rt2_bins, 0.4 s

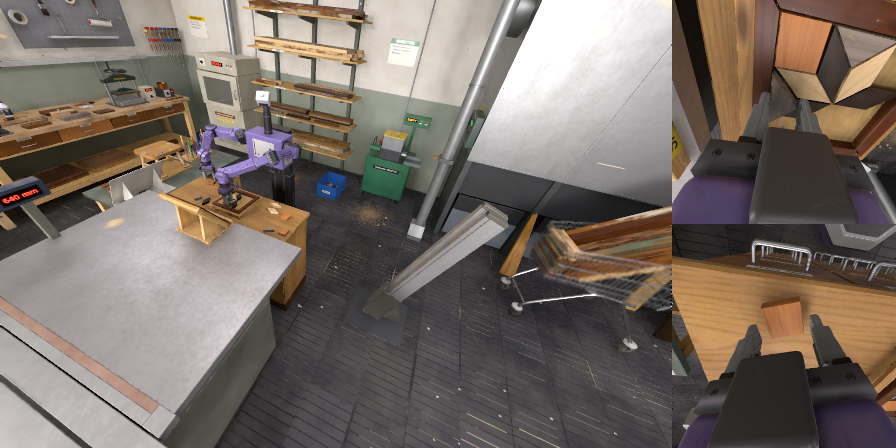R 382 -362 50, 0 0 -100, -32 95 0, 66. L 581 1 73, 0 0 -100, -100 0 0, 37. Base. Camera 1637 1173 1115, -73 -24 -64, -39 92 10

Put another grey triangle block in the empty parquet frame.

0 128 128 115 128 128 128 76 128 128 117 128 128 128 181 128 128 128
